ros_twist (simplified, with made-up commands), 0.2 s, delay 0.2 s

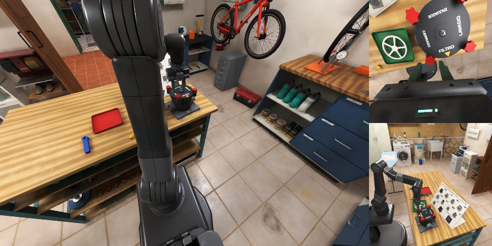R 477 -213 198, 0 0 -100, -3 -100 0, 44. Base. Camera -95 -29 586, 62 -24 -74, -36 -93 0

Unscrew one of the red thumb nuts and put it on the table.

twist: {linear: {x: 0.000, y: 0.004, z: -0.097}, angular: {x: 0.00, y: 0.00, z: 0.00}}
gripper: {position: 0.044}
cmd_vel: {linear: {x: 0.000, y: 0.000}, angular: {z: 0.00}}
